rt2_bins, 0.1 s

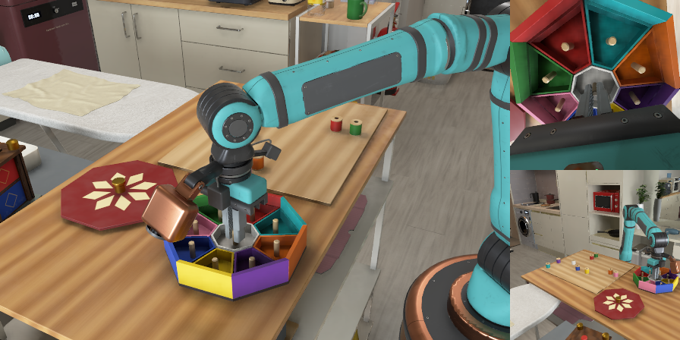R 592 489 38, 0 0 -100, -96 27 0, 9. Base. Camera 288 1107 579, 34 -79 -52, -93 -38 -2

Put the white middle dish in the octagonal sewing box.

0 128 128 128 128 128 128 200 128 128 128
